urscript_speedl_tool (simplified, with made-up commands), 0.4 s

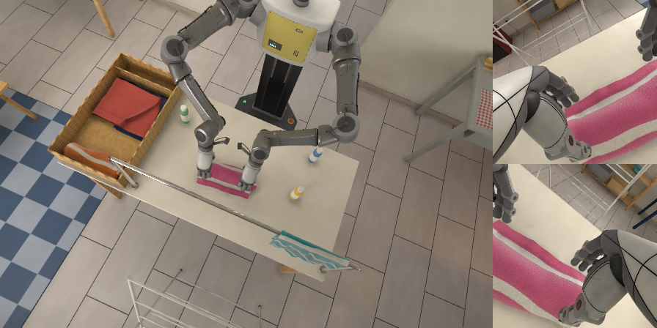R -34 1306 465, 14 97 20, -24 23 -94, 70, tips 12 8 134, 25 94 135, 7 94 136, -11 95 131. L 122 1309 419, -4 97 24, 25 -23 94, 69, tips 12 -9 134, 25 -94 135, 7 -94 135, -11 -94 131. Base. Camera 2218, 10 93 34, 99 -10 0

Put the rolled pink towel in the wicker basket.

right: speedl(in_tool([0.004, -0.037, 0.006, 0.02, 0.02, 0.00]), a=5)
right: rq_move(52)
right: set_thumb([0.000, -0.005, 0.000])
right: set_index([0.000, 0.006, 0.000])
right: set_middle([0.000, 0.005, 0.000])
right: set_ring([0.000, 0.006, 0.000])
left: speedl(in_tool([0.002, 0.043, 0.007, -0.03, 0.02, 0.00]), a=5)
left: rq_move(51)
left: set_thumb([0.000, 0.006, 0.000])
left: set_index([0.000, -0.007, 0.000])
left: set_middle([0.000, -0.006, 0.000])
left: set_ring([0.000, -0.007, 0.000])
set_base([0.000, 0.000, 0.000])
